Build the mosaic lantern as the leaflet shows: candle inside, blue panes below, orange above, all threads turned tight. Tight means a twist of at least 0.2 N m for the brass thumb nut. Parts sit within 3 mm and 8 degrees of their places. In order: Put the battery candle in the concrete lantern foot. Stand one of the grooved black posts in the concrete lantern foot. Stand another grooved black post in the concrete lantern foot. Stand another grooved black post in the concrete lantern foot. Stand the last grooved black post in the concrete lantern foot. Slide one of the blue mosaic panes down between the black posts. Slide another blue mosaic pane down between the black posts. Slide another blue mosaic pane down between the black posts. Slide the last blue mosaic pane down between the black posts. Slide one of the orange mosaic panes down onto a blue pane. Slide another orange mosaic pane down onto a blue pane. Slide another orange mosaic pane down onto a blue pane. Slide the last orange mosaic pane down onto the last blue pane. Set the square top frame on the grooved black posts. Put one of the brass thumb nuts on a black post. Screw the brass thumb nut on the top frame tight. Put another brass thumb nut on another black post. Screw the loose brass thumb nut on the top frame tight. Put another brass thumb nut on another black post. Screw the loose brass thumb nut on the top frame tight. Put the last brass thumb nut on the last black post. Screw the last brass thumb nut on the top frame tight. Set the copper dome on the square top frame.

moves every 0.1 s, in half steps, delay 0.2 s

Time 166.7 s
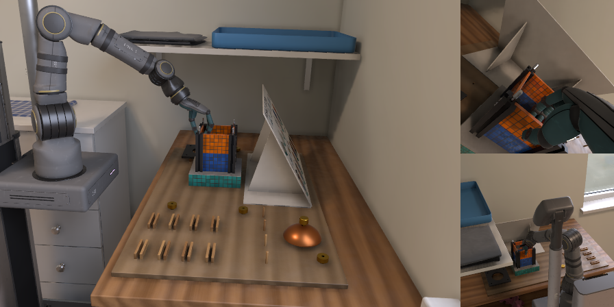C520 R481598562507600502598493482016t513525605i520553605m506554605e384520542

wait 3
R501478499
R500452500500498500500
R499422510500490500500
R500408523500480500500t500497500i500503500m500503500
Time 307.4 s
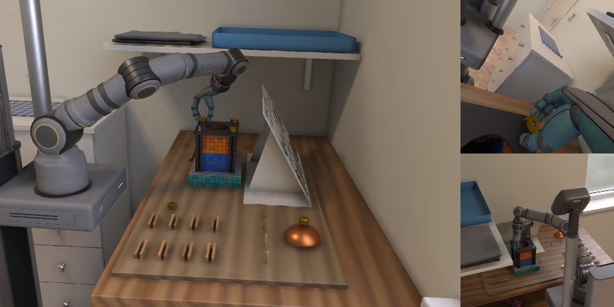C520 R482590574500600501415499553026t513520605i520559605m505558605e446550512

Rt500500499i500496500m500495500
Rt500504499i499500500m500499499
Rt500509497i499498499m500498498
Rt501513497i499497499m500497498
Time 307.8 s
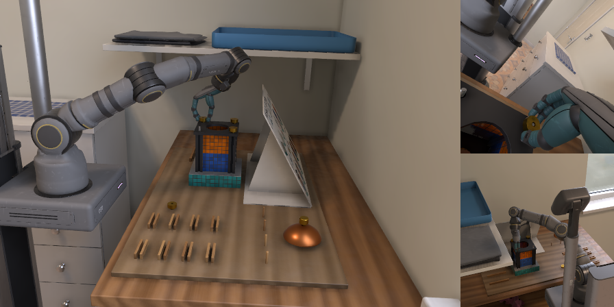C520 R482590574500600500407500537020t513522605i521556605m505555606e447553518

Rt501511497
R499498499500512500500i499495499m500495498
R499498499500536500500
R499496499500564500500
R499496499500590500500
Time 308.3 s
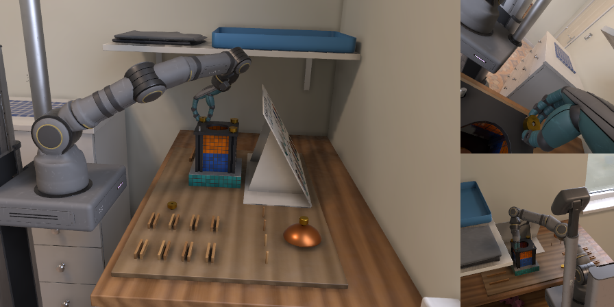C520 R482590574500600500408500539019t513524604i520556605m505555605e447553517

R499496499500608500500
R499496499501616501500
R499496499503618500500
R499496499501618499500
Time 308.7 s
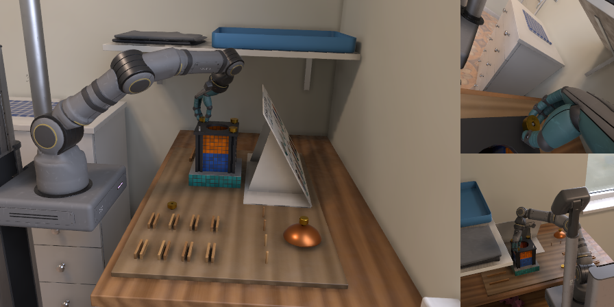C520 R482590574500600499440501580019t512524604i520555605m505554605e441543505

R499498499500618500500
R500498500500616500500
R501498499500614500500
R501498499500608497500t504511497m500496499
